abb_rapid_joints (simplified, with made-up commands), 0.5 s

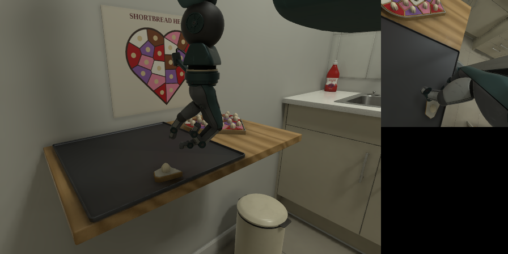R joints -21 51 139 -10 141, 335 116 58, 30 52 -80, -40 -69 -60, 0, tips 58 27 118, 20 43 118, 5 40 64. Torso joints 841. Base. Camera 26 406 234, 68 -68 -30, -71 -71 -1
MoveAbsJ [-21.1,51.0,139.0,-10.2,141.2], v10, fine, tool0;
g_MoveTo 0.0;
Set_thumb [58.2,27.3,117.7];
Set_index [20.0,42.6,117.6];
Set_middle [5.1,40.0,64.3];
Set_torso [840.9];
Set_base [0.0,0.0,0.0];

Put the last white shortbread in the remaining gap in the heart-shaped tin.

MoveAbsJ [-32.5,53.6,136.0,-9.7,157.2], v150, fine, tool0;
Set_index [20.0,43.3,118.3];
Set_middle [5.1,40.1,64.3];
Set_base [0.1,0.0,0.0];
